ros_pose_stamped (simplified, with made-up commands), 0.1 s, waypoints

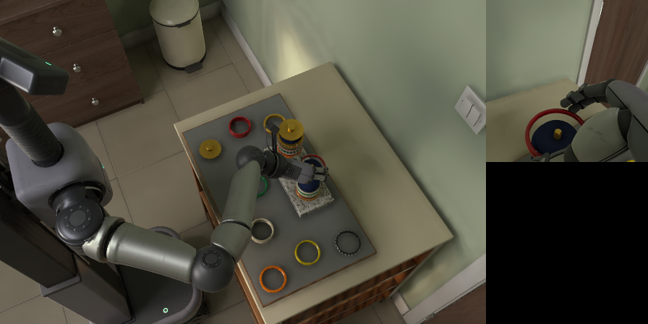R 621 -145 994, 59 31 -75, 53 -85 7, 63, tips 12 1 105, 20 75 106, 5 77 105, -8 35 49. Base. Camera 272 -633 2117, 15 45 -88, 92 -39 -5
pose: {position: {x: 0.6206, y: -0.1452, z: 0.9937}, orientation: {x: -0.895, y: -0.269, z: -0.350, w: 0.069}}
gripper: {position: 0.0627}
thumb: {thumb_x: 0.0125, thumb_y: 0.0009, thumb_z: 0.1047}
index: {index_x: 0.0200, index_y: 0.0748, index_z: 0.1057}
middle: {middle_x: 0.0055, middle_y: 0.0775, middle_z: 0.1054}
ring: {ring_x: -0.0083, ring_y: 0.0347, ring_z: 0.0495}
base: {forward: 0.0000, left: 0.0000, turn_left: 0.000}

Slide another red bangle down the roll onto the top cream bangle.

pose: {position: {x: 0.6209, y: -0.1448, z: 0.9554}, orientation: {x: -0.893, y: -0.274, z: -0.351, w: 0.068}}
gripper: {position: 0.0479}
thumb: {thumb_x: 0.0128, thumb_y: 0.0055, thumb_z: 0.1054}
index: {index_x: 0.0200, index_y: 0.0746, index_z: 0.1057}
middle: {middle_x: 0.0055, middle_y: 0.0738, middle_z: 0.1053}
ring: {ring_x: -0.0083, ring_y: 0.0348, ring_z: 0.0494}
base: {forward: 0.0000, left: -0.0001, turn_left: 0.000}
